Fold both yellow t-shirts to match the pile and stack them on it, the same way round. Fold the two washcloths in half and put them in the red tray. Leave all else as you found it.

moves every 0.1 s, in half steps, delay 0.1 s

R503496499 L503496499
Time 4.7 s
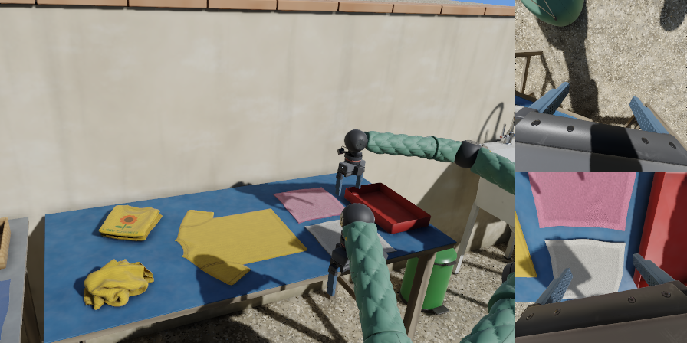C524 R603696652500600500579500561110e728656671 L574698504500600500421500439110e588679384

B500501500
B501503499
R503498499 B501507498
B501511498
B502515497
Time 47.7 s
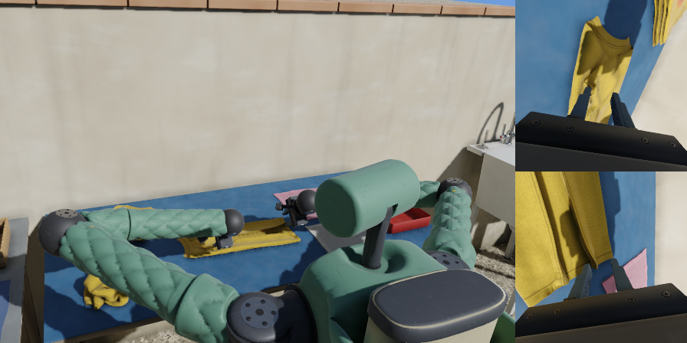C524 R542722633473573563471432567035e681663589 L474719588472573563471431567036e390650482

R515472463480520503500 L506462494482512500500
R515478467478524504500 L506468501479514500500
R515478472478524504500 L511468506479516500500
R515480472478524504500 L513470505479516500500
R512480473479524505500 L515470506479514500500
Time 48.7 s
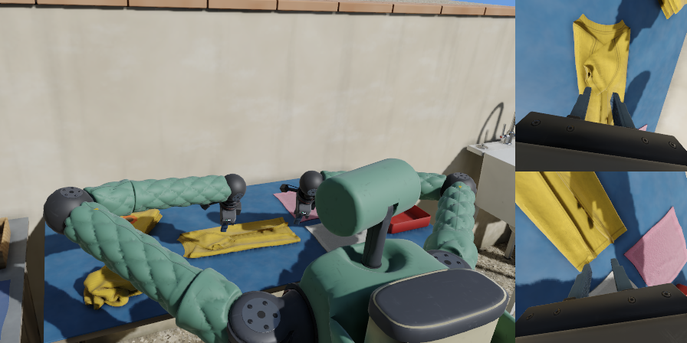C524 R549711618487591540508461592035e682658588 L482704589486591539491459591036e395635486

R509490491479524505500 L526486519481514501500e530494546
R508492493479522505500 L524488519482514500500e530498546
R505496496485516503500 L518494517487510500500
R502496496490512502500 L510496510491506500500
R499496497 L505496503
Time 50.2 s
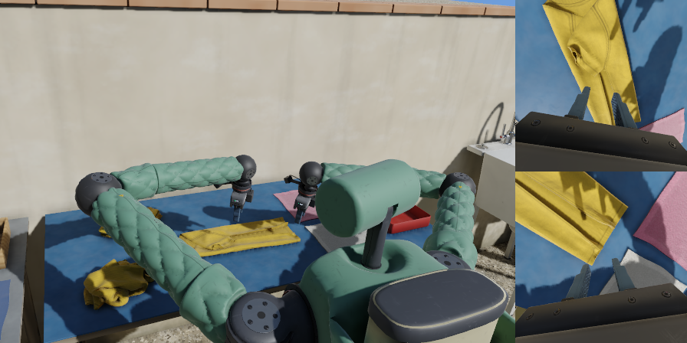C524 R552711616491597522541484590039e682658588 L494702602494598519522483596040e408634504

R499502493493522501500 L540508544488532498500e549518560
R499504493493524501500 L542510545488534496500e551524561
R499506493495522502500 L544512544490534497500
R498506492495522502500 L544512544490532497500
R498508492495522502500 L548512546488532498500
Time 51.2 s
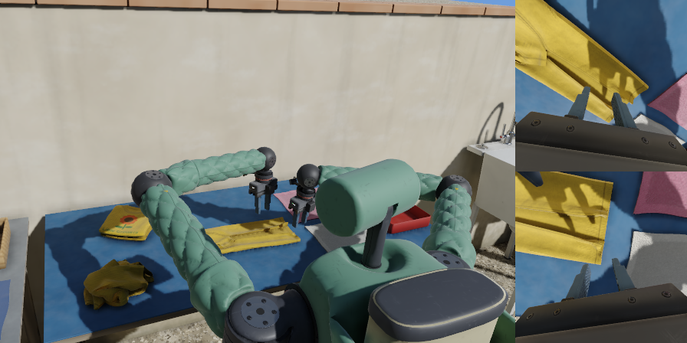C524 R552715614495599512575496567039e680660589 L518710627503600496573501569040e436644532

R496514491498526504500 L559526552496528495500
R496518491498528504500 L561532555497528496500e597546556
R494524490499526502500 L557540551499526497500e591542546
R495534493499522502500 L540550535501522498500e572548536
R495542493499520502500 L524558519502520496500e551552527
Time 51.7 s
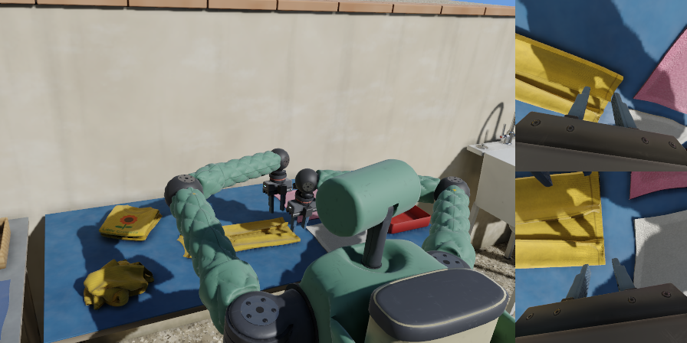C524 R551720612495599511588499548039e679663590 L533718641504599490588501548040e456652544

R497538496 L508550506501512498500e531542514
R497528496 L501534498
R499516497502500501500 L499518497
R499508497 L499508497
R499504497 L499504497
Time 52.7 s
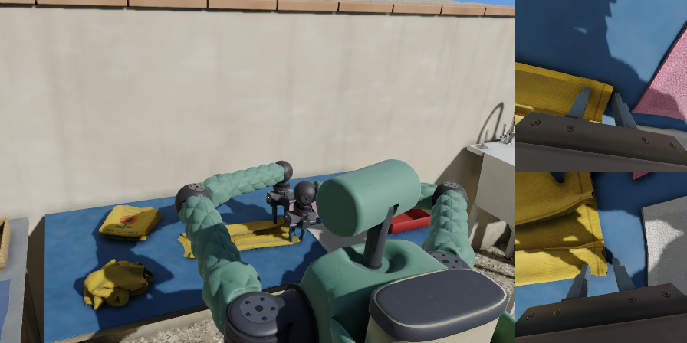C524 R551731611495599511592500540039e678668590 L536732644504599489592500539040e461660547

hold
hold
R489498494497500505460 L491502495498500504460
R481498490495500509500 L484502492495500509500
R481500490496500507500 L484502492
R484498492 L489502492
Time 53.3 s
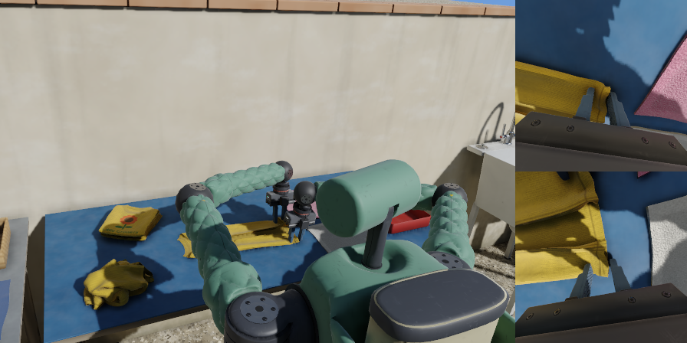C524 R549732611491599510592504540021e678669590 L535732644501599488592504539015e462659547

hold
R495498497
hold
hold
R497490496 L497494496
R496478495e494490503 L496484495
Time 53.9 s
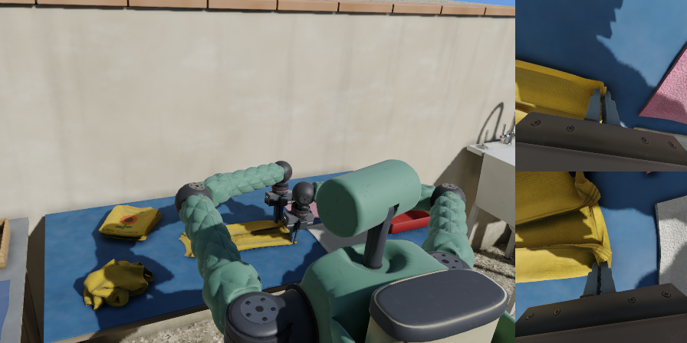C524 R547732610490599509592505540003e677669591 L534732643500599487592505539006e461659547

R491462495 L490464493
R486446492 L487444491e501476498
R482438488 L482436491
R479436489 L479438489
R474442489501500498500 L474442486
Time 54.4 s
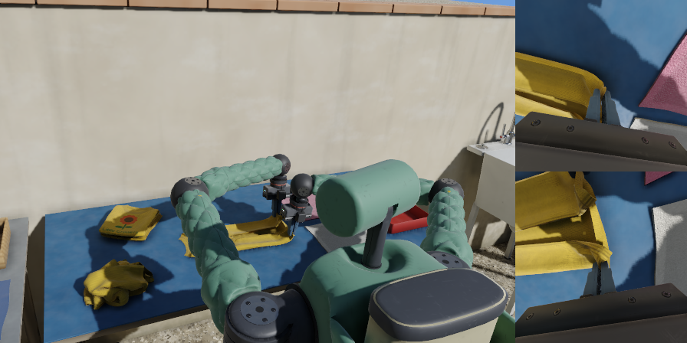C524 R544722609490599509592505540003e675664592 L531722642500599488592505539006e458653545

R468444488502500496500 L469444486502500496500
R461448484503500495500e450474517 L463446485501500494500e474488486
R459452483504500493500 L458452482502500492500e468488483
R456456481504500493500 L456456481502500492500
R452458479504500493500 L454458480502500492500
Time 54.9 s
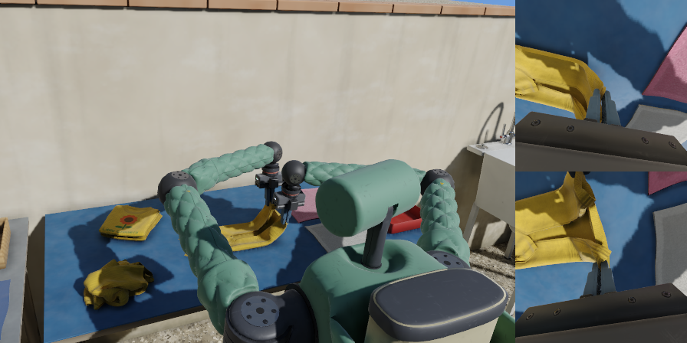C524 R536709606494599511592502540003e665657595 L522709639503599488592501539006e449647540

R450464478504500493500 L452462479502500492500
R450468480506500494500 L448466479502500492500
R448472479507500490500 L446472478503500490500e456508472
R447474476507500488500 L447474476505500487500e454508471
R445476475507500488500 L446474478505500487500
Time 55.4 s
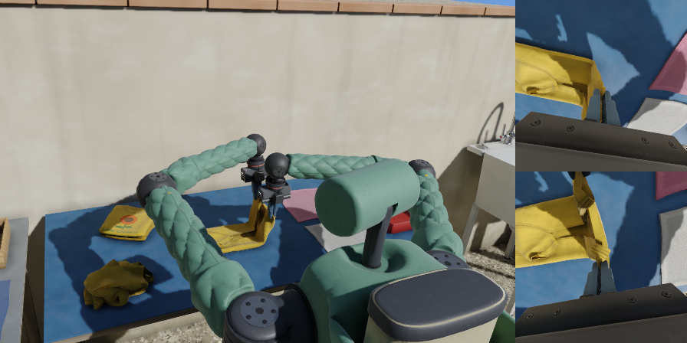C524 R523700601500599515592494540003e649650599 L510701634511599490592494539006e435645532

R446476478507500488500 L444478477505500487500
R446480478507500488500e414474504 L447482476505500487500
R446484478507500488500 L446484478505500487500
R445488475508498489500 L444488477503500486500
R445492475508498489500 L444492477503500486500e461530468
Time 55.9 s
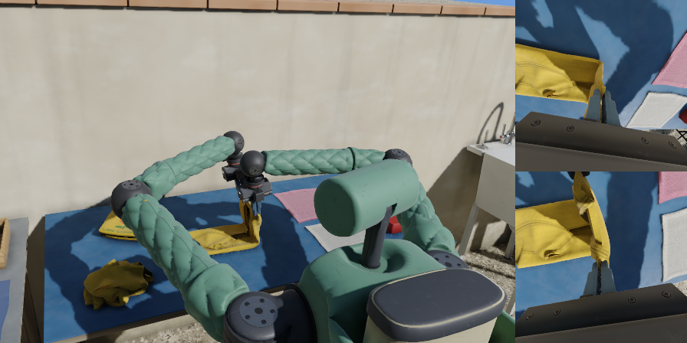C524 R509695596512597520590481539003e627642601 L495696629522597495590481538005e421647521

R442498476507500488500e409460488 L442498476505500487500e459526467
R444500477507500488500e409450483 L447500476505500487500e464528465
R445500475508500489500e409456479 L445500475506502485500e462534466
R447504476508500489500e411456475 L446502478505502487500e468534467
R448504479507500488500e408466473 L446506478503500486500e467536469
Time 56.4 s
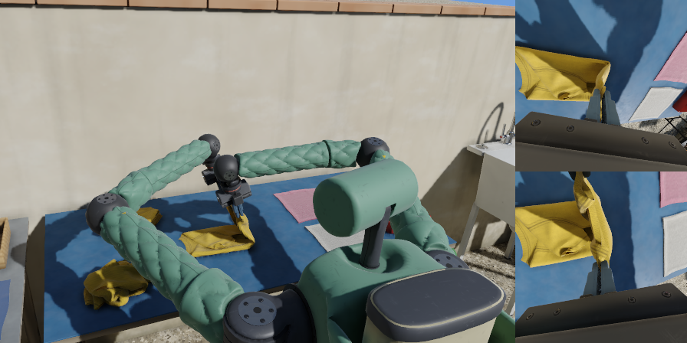C524 R494695590522594527587469538003e606632597 L480696623535594499587468537005e408653509

R450504480507498488500e411482475 L450506478503500486500e471536469
R449510477508498486500e406474468 L448510479506500485500e472538467
R449514477508500486500e403472462 L450514480506500485500
R450516480509500487500e407492466 L450516480506500485500
R452524479508500486500e407496462 L452522479506500485500
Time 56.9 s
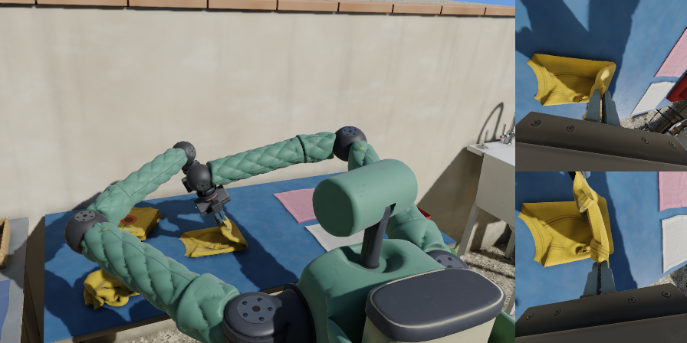C524 R479698585533588533582456536003e583620589 L466699618546589502583456535005e398660497

R458528482507498488500e408488456 L456528481506500485500
R459532483508498489500e409502458 L458534482504500484500
R463536485508500489500e418528470 L463536485503502486500
R467542485507500488500e423542475 L468542488504500488500
R473550488506500489500 L474550489504500488500
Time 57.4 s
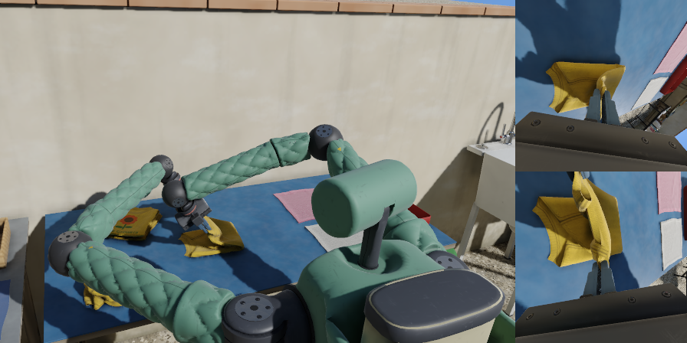C524 R467706580543581539576444533003e562618579 L453707613558581505576443532005e392669487

R477550488505498491500 L477552488505500491500
R484552492504500493500 L483552489504500493500
R488550493505500496500 L488548493503500495500e503534499
R493538496504500497500 L493538496500500496500
R497524496 L497522496502500496500
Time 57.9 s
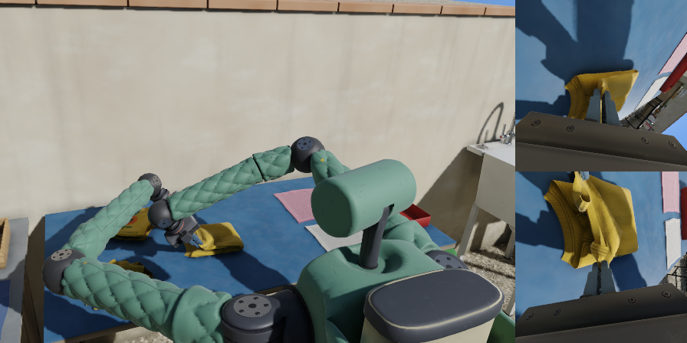C524 R461720578550576542571437530003e549628575 L447721611564576508571437531005e390679482

R501508498501500498500 L501508498501500498500
Re483514493
L503496499
hold
hold
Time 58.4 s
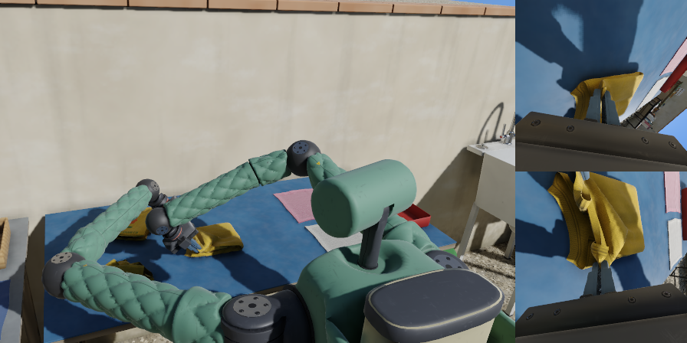C524 R460724578551575543570436530003e547630574 L447724610566575508570435530005e390681481

hold
R504496500 L504496502
R507496499 L505494503
hold
hold
hold
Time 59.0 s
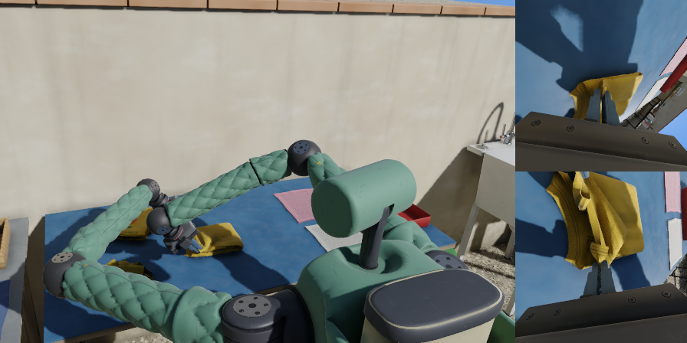C524 R461724578550575542570436530003e548630575 L447724611566575508570436530005e390681482

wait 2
R497498496504500493500 L497498496504500493500
R493498496508498486500 L494500494506502485500
R490500493509498482500 L489502492506502480500
R492500494508498484500 L493502492505502482500
R496500495506498489500 L498500495504500488500
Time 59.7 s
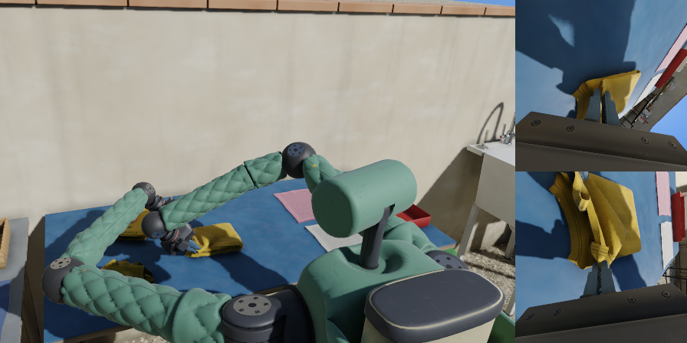C524 R459724577556569546565429528003e542631571 L445725610572569509565429528005e389685479

hold
L504494500
hold
hold
hold
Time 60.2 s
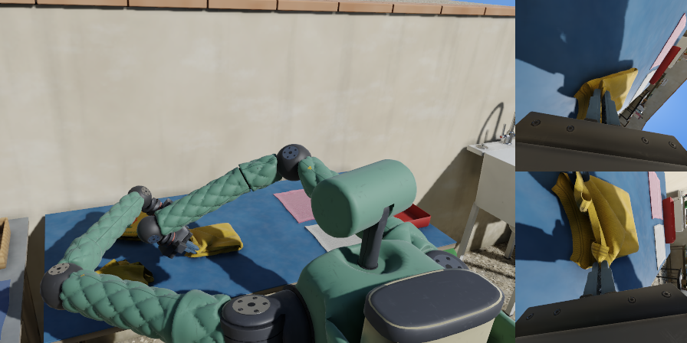C524 R459725577559565548561426527003e539632569 L445725610575565510561425526005e389687478

hold
hold
R503494499500500500527 L501494498500500500525
R501492498 L501492498
R499490497 L499490497
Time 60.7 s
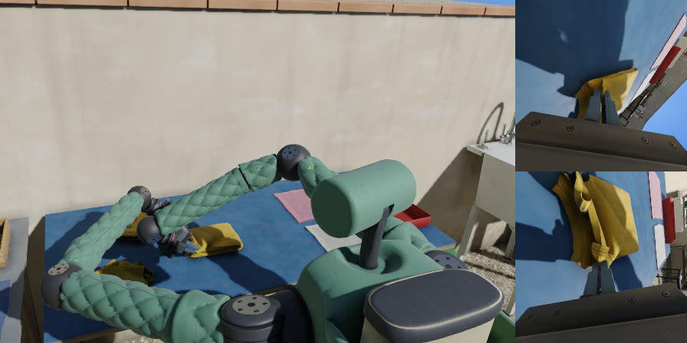C524 R458724577559565548561426527003e539632569 L445725610575565510561425527010e389687478

R497490496 L497490496
R490490493500500504500 L489488494498500504500
R482488488498500508500e483508489 L481486490498500508500
R471476482495500513500 L467476485495500513500
R464464478491500520500 L462466482491500520500e498462508
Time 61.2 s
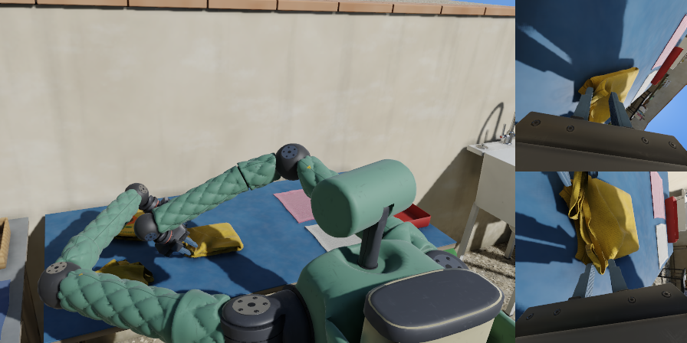C524 R455722575556568547564428528030e538631568 L441723608573568510564428527030e388685477

R482456488488500527500 L478454490489500528500e504450522
R509454500486502531500 L504450505488500532500e514446542
R529450509485502533500 L526448514487500534500e523446555
R537452511483500532500 L534450516487500534500e527444560
R541458513484500530500 L539458516487500534500
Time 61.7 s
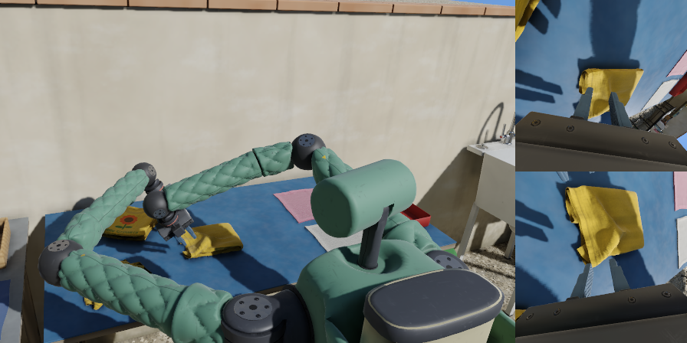C524 R454711574537585538580450534030e550624575 L440712609553585502579449534030e389671481

R546468516484502530500e593506554 L541466517487500534500
R553480519484502530500e600508555 L551480523490498531500
R563494522483500527500e603520553 L562492524493498530500
R570502526483500523500 L570502526494500528500
R572500527485502519500 L571498529496500525500
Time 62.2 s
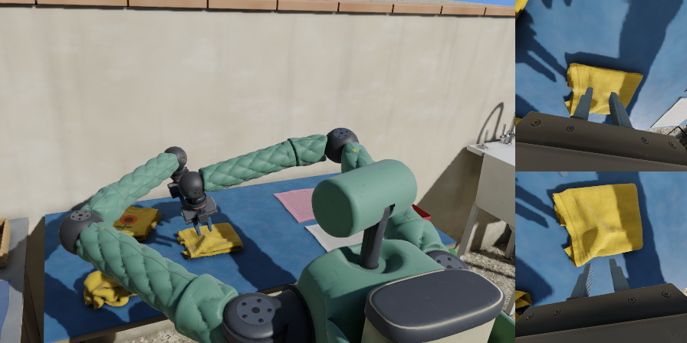C524 R468706579513596525589478539030e578623588 L452707614527596494589477539030e397657495

R572504527487502516500 L571502529496500520500
R574508528489502517500 L571506529497500519500
R570508526490500515500e593534525 L569510528497500519500
R564508525491500513500e585530518 L566510526498498517500
R547508518493500510500 L550506517499498511500
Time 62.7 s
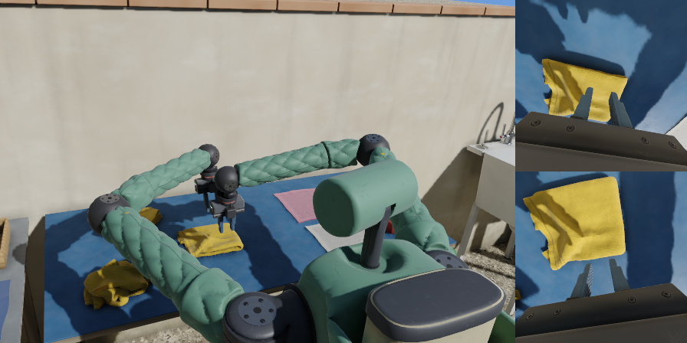C524 R486708587499599514592496540030e607629597 L470709622509599490592495539030e410653511

R532506512 L531504510499500506500
R514502503497500501500 L514500503
L504498500
hold
R501496498
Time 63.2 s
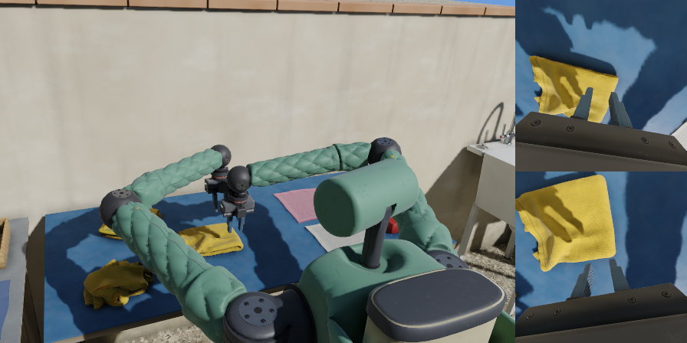C524 R492710589495599511592500540030e617632598 L476710624505599489592500539030e416652517

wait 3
L502498496
hold
hold
L501496498
hold
R504500502501500503508 L504500500499500502508
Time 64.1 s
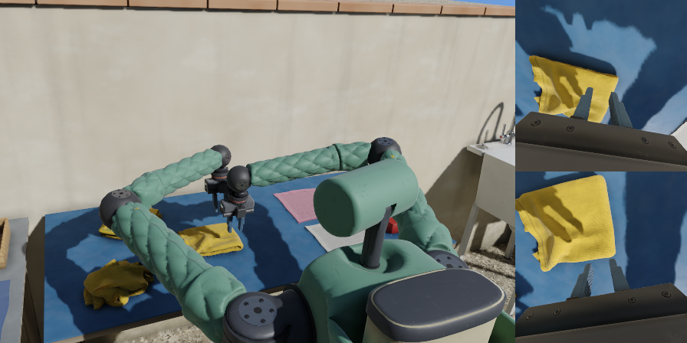C524 R492710589495599511592500540030e618632598 L476710624505599489592499539030e416652517

R510508507500500504500 L512508502497500505500
R519522515495500509500 L523524503497500510500e534506534
R529540522492500514500 L535540507494500515500
R529558522493500517500 L533556506493500517500
R520568513494500515500e536564510 L523566503494500515500
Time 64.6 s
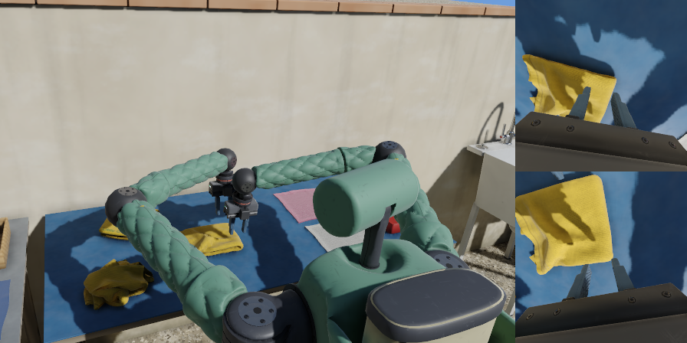C524 R495715592490599508592506539038e624637600 L480715625499599487592506539038e420652521

R508562502e514550508 L507562499
R499542497498500504500e497534505 L501540498499500502500
R497524496e491528504 L497522496
R499510497e492518502 L499510497
R501506498 L499508497
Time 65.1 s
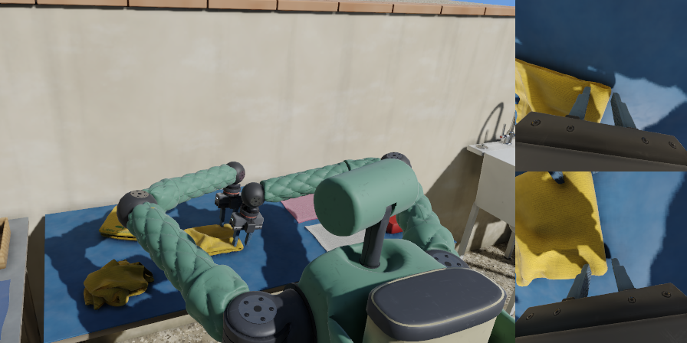C524 R497729594482598505591514539038e630647601 L483729626492598484591513539038e424657525

R501506498 L501506498
R499508497 L501506498
R499508497 L501506498
hold
R501500498
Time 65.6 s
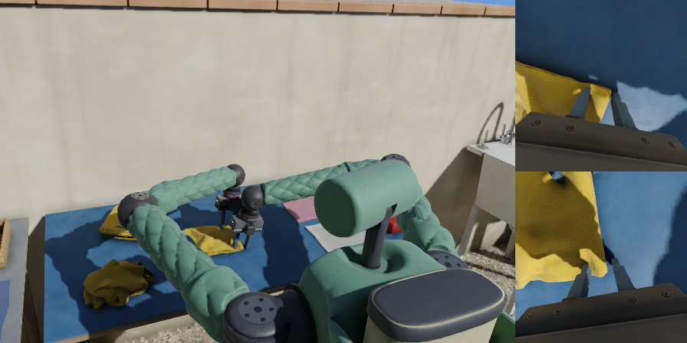C524 R497731594482598505591514539038e629648601 L483731626492598484591514539038e425659526

L499500497
hold
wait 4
R499500497500500500462 L498500499499500502462
R492500494499500506500 L493500496498500508500
R484502492495500513500 L488502493495500513500e521496516
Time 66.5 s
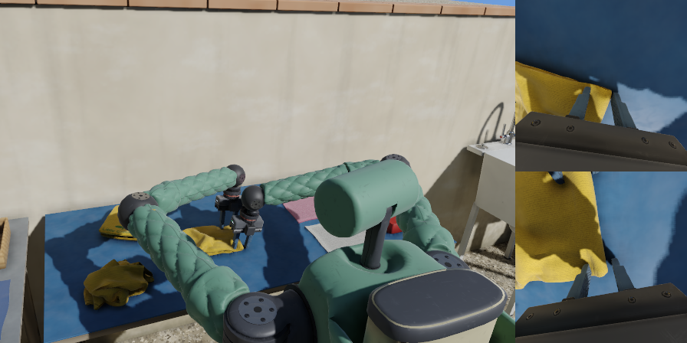C524 R497731594481598505591515539038e630649601 L482731626491598483591515539038e425659526

R484502492495500513500 L487502491495500513500
R488500493495500509500 L490502493495500509500
R492504494497500505500 L494504494497500505500
hold
hold
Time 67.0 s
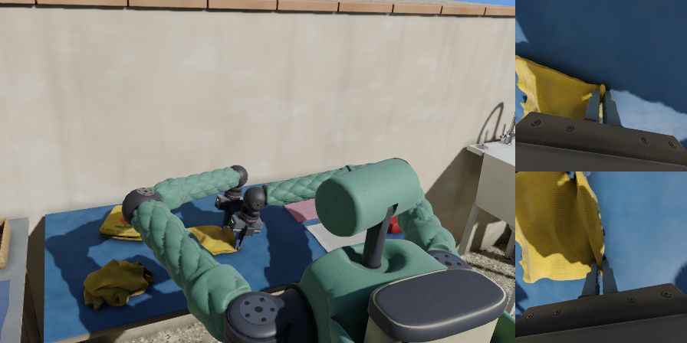C524 R494731593473596502589524538007e632652602 L480731625483596480589524538007e427656528

hold
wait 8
R497494496 L497494496
R497484496 L496484495501500498500
R496468495501500498500 L494468494
R494452494502500496500 L492452494502500496500
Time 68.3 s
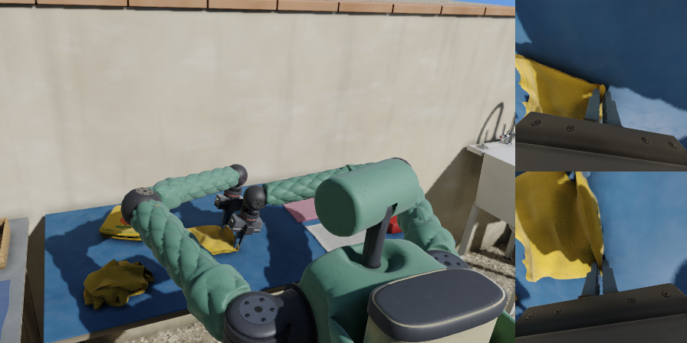C524 R494729593473596502589524538007e632652602 L480730625483596480589524539007e427656527

R493440492502500496500 L492440494502500496500e499482497
R492438494502500496500e480470496 L489440492502500496500e497480496
R489438492503500495500 L486438492503500495500e493484492
R484442492502500492500 L482442491504500493500e490488490
R479446489502500492500 L479446489502500492500
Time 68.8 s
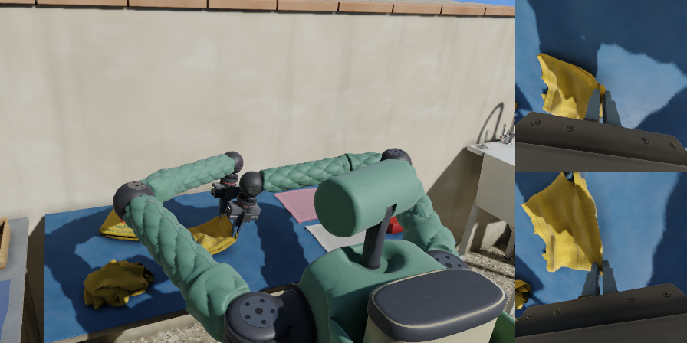C524 R491715591477597504590520539006e629643600 L477715623487597482590519539007e423649523

R477448488505500491500 L477446488502502492500
R475450487505500491500 L474448489505500491500
R472448485504500493500 L474450486505500491500
R470448484504500493500 L470450484504500493500
R470450484504500493500e447472490 L472450485504500493500e485490485
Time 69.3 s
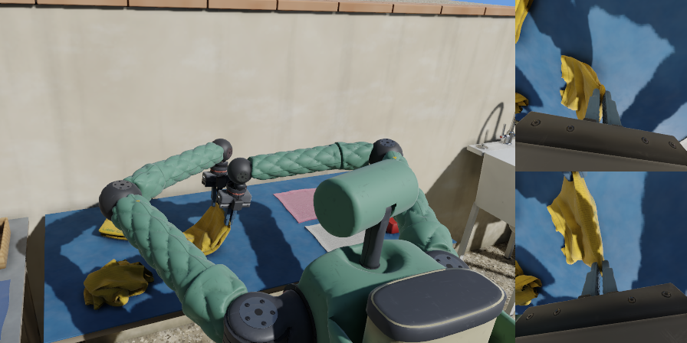C524 R485702589484599507591512539006e619634599 L470702621494599485591511539007e416645516

R470452484503500490500 L471450487505500491500
R470452484503500490500 L470450484503500490500
R467454485505500491500 L467456485503500490500
R467456485505500491500 L467456485503500490500
R468456483505500491500 L467456485505500491500
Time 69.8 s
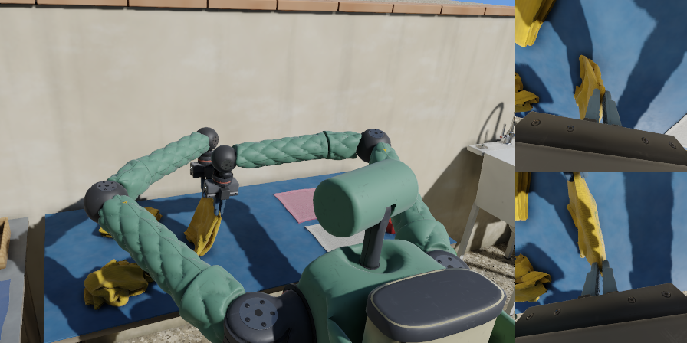C524 R476690585492599510592503539006e606624595 L462691617502599488592503540007e410642509

R466452482505500491500 L466454482505500491500e484496480
R469452481505500491500 L468452483505500491500
R472452485505500491500e445478480 L472450485505500491500
R474450486505500491500e444478477 L474450486505500491500
R475450487503500490500e447478476 L474450486503500490500
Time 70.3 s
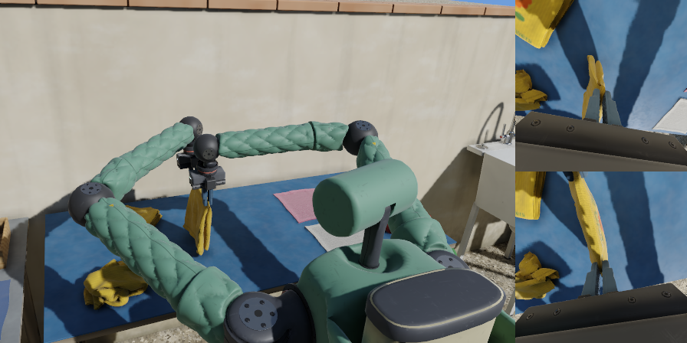C524 R467679581500599514592494539006e593616590 L453679613510599492592494540007e403639500

R477452488505500491500 L477450488502500492500
R479452489504500493500 L479450489504500493500
R487464491503500495500 L487464491503500495500
R492474494502500496500 L493474496502500496500
R499486497 L500486500
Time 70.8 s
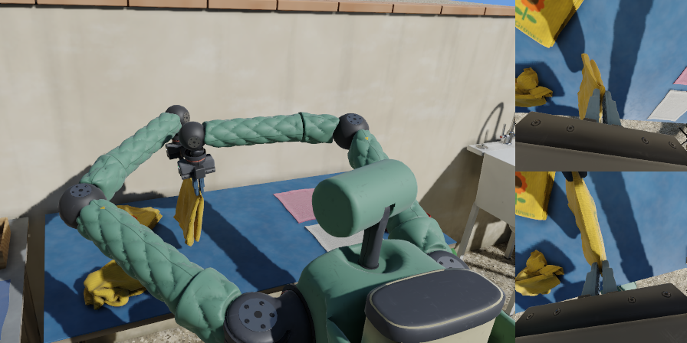C524 R461668578507598516591487539006e584609584 L447669610517598495591487539007e400637495

L503492499
hold
hold
R502498496501500498500 L501496498501500498500
hold
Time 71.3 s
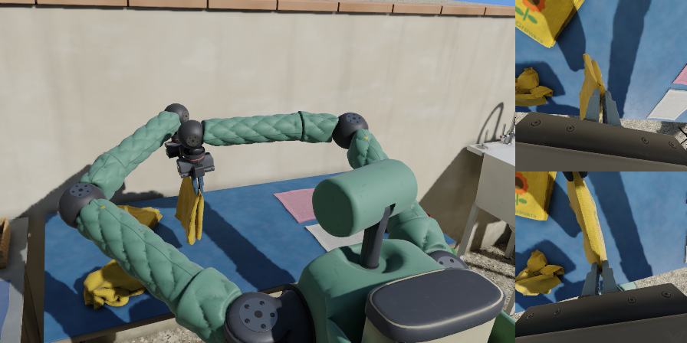C524 R461667578507598517591487539006e583608584 L446668611517598495591486539007e400637495

R503496499
hold
hold
hold
hold
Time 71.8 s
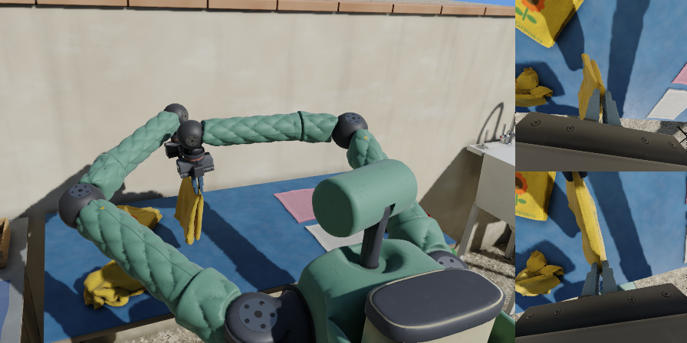C524 R461667579508598517591486539006e582608584 L446668611518598495591486539007e400637495

hold
hold
hold
hold
hold
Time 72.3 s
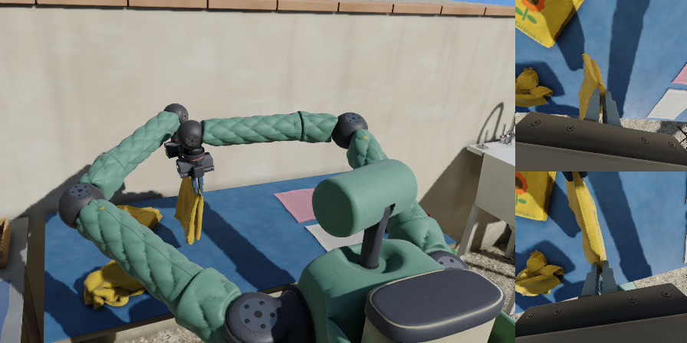C524 R461667579508598517591486539006e582608584 L446668611518598495591486539007e400637494

hold
hold
hold
hold
hold
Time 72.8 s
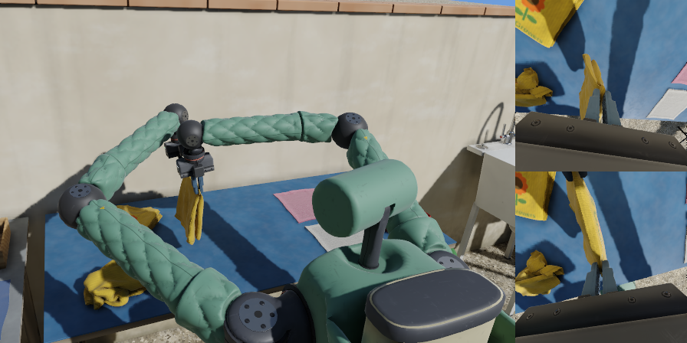C524 R461667579508598517591486539006e582608584 L446668611518598495591486539007e400637495

hold
hold
hold
B500505500
B501512500
B502521500
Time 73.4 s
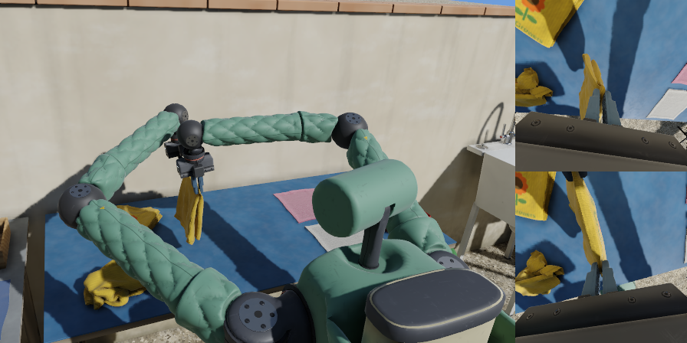C524 R460667578508598517591486539006e582608583 L446668610518598495591486539007e399637494

L497498496 B503530500
B504537500
B505544500
B505548500
B505552500
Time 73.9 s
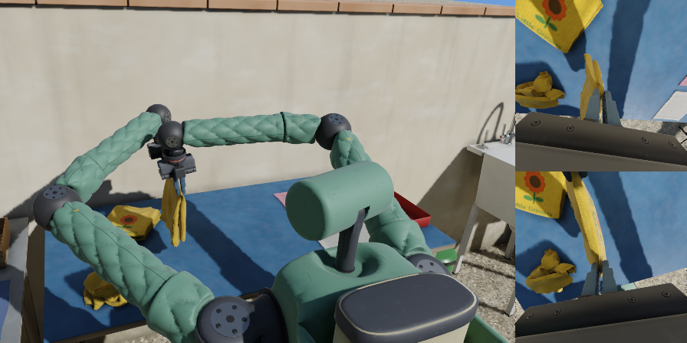C524 R444667574508598517591486539006e565608578 L430668606518598495591486539007e383638489

B505555500
R504496497 B505556500
B505555501
B506552501
B505548501
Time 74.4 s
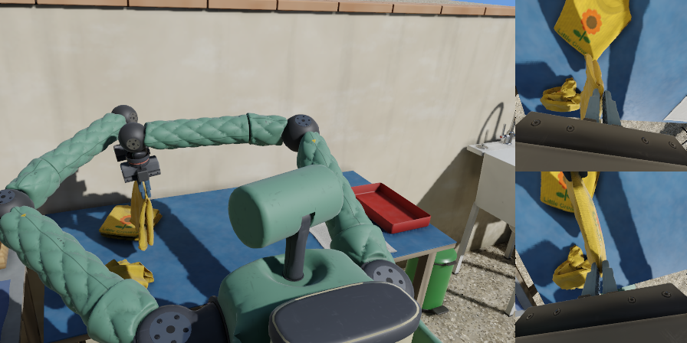C524 R417667565508598517591486539006e539608570 L403668597518598495591486539007e357637481

B504543500
B504537500
B503529500
B502520501
B501511500
